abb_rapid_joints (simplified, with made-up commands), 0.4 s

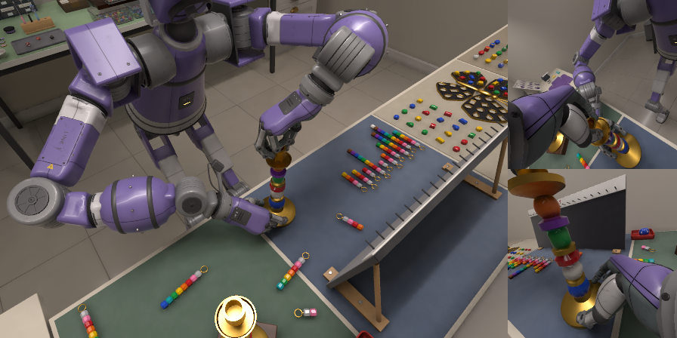R joints 83 55 -76 121 43 -31 81, 466 -20 22, -12 70 -71, 98 18 1, 41, tips 18 8 124, 16 85 125, 6 43 73, -10 41 64. L joints 129 31 -78 92 124 -80 -48, 459 2 226, 0 0 -100, 38 92 0, 18, tips 20 -31 124, 23 -63 125, 6 -65 124, -10 -42 57. Torso joints 343. Base. Camera 797 -315 666, -54 40 -74, 62 78 -3
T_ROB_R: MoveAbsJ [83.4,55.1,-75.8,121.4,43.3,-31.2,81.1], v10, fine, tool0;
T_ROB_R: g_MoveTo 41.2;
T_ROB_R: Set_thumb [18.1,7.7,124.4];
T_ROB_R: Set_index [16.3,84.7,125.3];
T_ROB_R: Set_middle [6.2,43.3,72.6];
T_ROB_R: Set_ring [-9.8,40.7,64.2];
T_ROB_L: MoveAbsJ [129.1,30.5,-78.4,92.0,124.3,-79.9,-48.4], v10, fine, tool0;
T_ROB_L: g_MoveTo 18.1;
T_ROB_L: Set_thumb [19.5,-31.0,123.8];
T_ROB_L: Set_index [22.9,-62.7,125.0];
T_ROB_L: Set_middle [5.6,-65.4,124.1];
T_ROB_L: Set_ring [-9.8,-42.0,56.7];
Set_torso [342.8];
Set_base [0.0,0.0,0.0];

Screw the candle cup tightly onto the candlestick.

T_ROB_R: MoveAbsJ [83.6,54.8,-76.5,120.8,44.1,-31.3,80.5], v10, fine, tool0;
T_ROB_R: g_MoveTo 41.0;
T_ROB_R: Set_thumb [15.0,8.2,124.3];
T_ROB_R: Set_index [15.1,84.7,125.4];
T_ROB_R: Set_middle [6.2,43.3,72.7];
T_ROB_R: Set_ring [-9.8,40.7,64.3];
T_ROB_L: MoveAbsJ [128.5,28.8,-77.6,89.6,125.4,-83.0,-53.0], v30, fine, tool0;
T_ROB_L: g_MoveTo 3.0;
T_ROB_L: Set_thumb [15.5,-62.0,109.8];
T_ROB_L: Set_index [20.8,-46.8,118.9];
T_ROB_L: Set_middle [5.7,-51.7,118.1];
T_ROB_L: Set_ring [-9.8,-42.6,56.3];
Set_base [0.1,0.0,0.0];
